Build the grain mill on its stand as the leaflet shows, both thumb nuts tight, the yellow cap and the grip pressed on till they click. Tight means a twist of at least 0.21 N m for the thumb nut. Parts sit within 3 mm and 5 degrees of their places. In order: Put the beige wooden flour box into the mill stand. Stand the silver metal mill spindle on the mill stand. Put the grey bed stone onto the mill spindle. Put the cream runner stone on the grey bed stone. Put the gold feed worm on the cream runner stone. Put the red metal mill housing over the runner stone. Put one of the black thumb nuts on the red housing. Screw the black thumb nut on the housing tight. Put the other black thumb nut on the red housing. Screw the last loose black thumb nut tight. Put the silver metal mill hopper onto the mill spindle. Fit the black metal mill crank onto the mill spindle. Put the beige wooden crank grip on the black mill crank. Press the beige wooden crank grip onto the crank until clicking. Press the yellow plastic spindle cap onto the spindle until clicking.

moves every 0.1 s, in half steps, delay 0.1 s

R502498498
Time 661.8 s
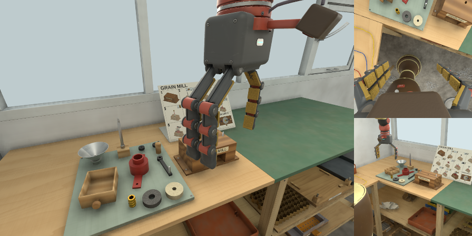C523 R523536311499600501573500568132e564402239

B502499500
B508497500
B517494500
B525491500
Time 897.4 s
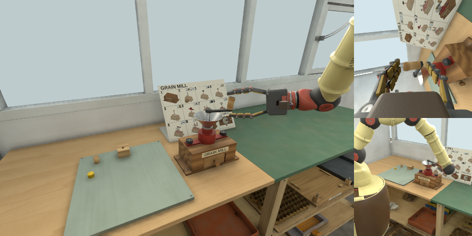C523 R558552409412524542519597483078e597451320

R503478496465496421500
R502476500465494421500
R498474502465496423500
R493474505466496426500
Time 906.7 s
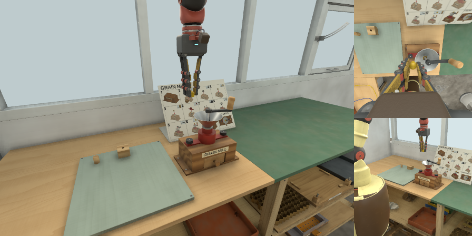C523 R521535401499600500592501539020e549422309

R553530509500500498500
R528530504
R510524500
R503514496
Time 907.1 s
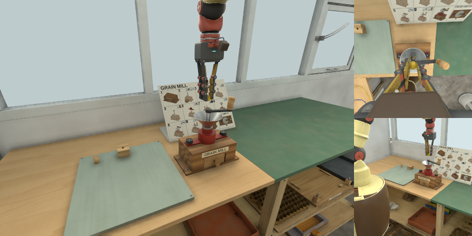C523 R531541404500600500592500539020e552424312

R501504496
hold
hold
hold
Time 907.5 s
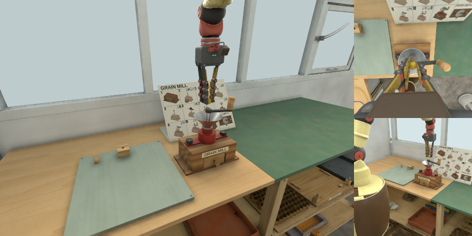C523 R531543404500600500592500539020e552425312

hold
R497496495
R495496495
hold
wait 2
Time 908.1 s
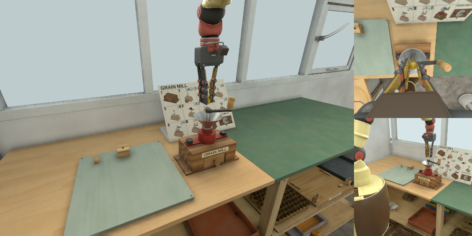C523 R530543403500600500592500539020e552425312

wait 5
R501496496
R501500494
R504502491
R504504489
R504502489
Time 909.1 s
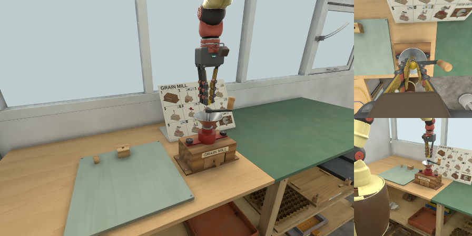C523 R531544402500600500592500539020e552424312

R502504488
R502504490
R502506492
R501506494
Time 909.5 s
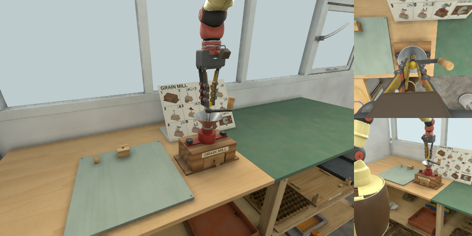C523 R531545401500600500592500539020e552424312

R501506494
R499506496
R499506496
R497508495
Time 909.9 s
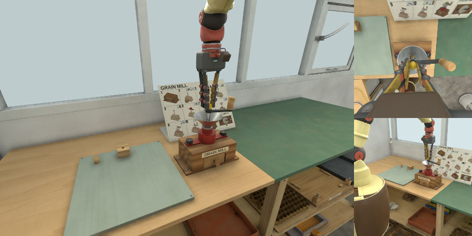C523 R532548401500600500592500539020e552425312

R497508495
R497510493
R499512494
R499514496
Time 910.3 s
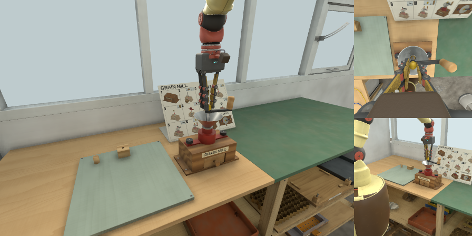C523 R531548401500600501592500539020e552425312

R499514496
hold
hold
R499506494
R499500494498500500513
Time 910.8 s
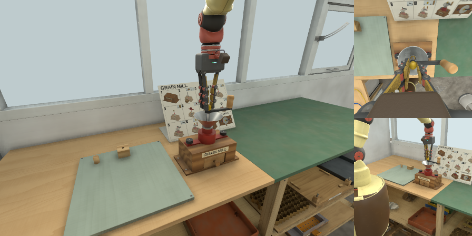C523 R531548401500600501592499539020e551426313

R501498494
R501498494500500502500
hold
hold
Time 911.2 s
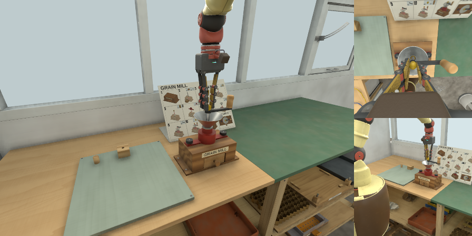C523 R531549401500600500592500539023e552425312

hold
hold
hold
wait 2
R499478496
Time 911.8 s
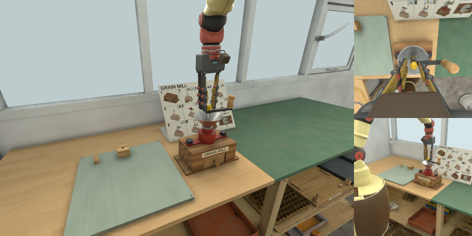C523 R531549401500600500592500539033e552425312

R499458496500500500537
R500432498
R501420496
R500412498
